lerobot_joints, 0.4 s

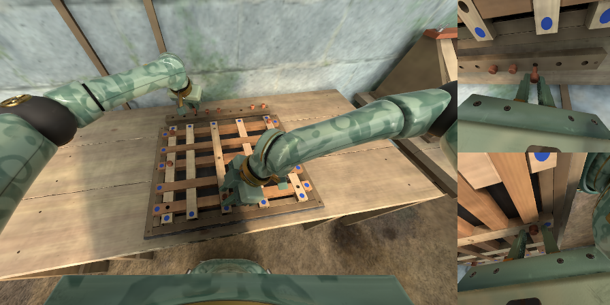R joints 102 29 -108 130 90 -54 18, 333 10 41, -8 50 -86, -99 -16 0, 32. L joints 93 24 -85 69 88 -78 60, 705 143 56, 43 -8 -90, 19 98 0, 17. Torso joints 241. Base. Head 0 54. Camera 182 0 453, 59 0 -81, 0 -100 0
{"right_j1.pos": 101.9, "right_j2.pos": 29.5, "right_j3.pos": -108.2, "right_j4.pos": 130.2, "right_j5.pos": 90.0, "right_j6.pos": -53.7, "right_j7.pos": 17.9, "right_grip.pos": 29, "left_j1.pos": 92.6, "left_j2.pos": 23.9, "left_j3.pos": -85.1, "left_j4.pos": 68.7, "left_j5.pos": 88.2, "left_j6.pos": -78.5, "left_j7.pos": 59.6, "left_grip.pos": 15, "t1.pos": 240.6, "forward.pos": 0.0, "left.pos": 0.0, "turn_left.pos": 0.0, "pan.pos": 0.0, "tilt.pos": 54.0}

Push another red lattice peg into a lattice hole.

{"right_j1.pos": 105.1, "right_j2.pos": 30.7, "right_j3.pos": -106.6, "right_j4.pos": 129.3, "right_j5.pos": 96.9, "right_j6.pos": -54.3, "right_j7.pos": 14.0, "right_grip.pos": 29, "left_j1.pos": 95.2, "left_j2.pos": 32.6, "left_j3.pos": -84.1, "left_j4.pos": 83.6, "left_j5.pos": 94.5, "left_j6.pos": -81.0, "left_j7.pos": 52.3, "left_grip.pos": 0, "t1.pos": 241.1, "forward.pos": -0.1, "left.pos": -0.1, "turn_left.pos": 0.0, "pan.pos": -0.2, "tilt.pos": 54.2}
